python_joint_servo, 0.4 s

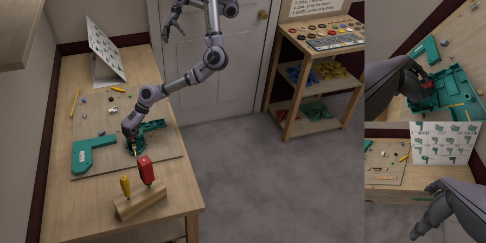R joints -29 1 136 -157 91 -165, 222 -64 1049, -37 44 -82, 92 6 -39, 96, tips 15 -12 123, 26 105 124, 5 106 125, -16 106 122, -40 102 103. L joints -19 39 81 -1 -38 55, 345 612 902, -3 14 -99, -81 -58 -6, 6, tips 15 -31 124, 22 -60 125, 5 -45 62, -12 -43 55, -28 -40 51. Torso joints 730. Base. Camera -9 1506 1846, 10 -73 -68, -99 -10 -4
right.servo_j([-0.503, 0.023, 2.379, -2.734, 1.585, -2.882])
right.gripper.move(0.096)
right.move_thumb(0.015, -0.012, 0.123)
right.move_index(0.026, 0.105, 0.124)
right.move_middle(0.005, 0.106, 0.125)
right.move_ring(-0.016, 0.106, 0.122)
right.move_little(-0.040, 0.102, 0.103)
left.servo_j([-0.336, 0.677, 1.415, -0.020, -0.656, 0.962])
left.gripper.move(0.006)
left.move_thumb(0.015, -0.031, 0.124)
left.move_index(0.022, -0.060, 0.125)
left.move_middle(0.005, -0.045, 0.062)
left.move_ring(-0.012, -0.043, 0.055)
left.move_little(-0.028, -0.040, 0.051)
torso.move(0.730)
base.move(0.000, 0.000, 0.000)

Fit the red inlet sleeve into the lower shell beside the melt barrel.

left.servo_j([-0.337, 0.677, 1.415, -0.021, -0.656, 0.964])
left.gripper.move(0.009)
left.move_thumb(0.015, -0.030, 0.124)
left.move_index(0.022, -0.061, 0.125)
left.move_little(-0.028, -0.041, 0.051)
